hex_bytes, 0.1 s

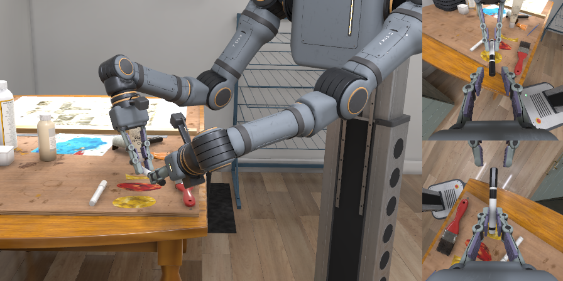R -148 410 1176, 30 90 -32, -84 8 -54, 13. L -89 398 1084, -44 49 75, 84 -8 54, 38. Camera 524, 1 28 96, 100 -2 0

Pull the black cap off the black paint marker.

7FC803800800800800E6C7FD7FF838800800800A3C
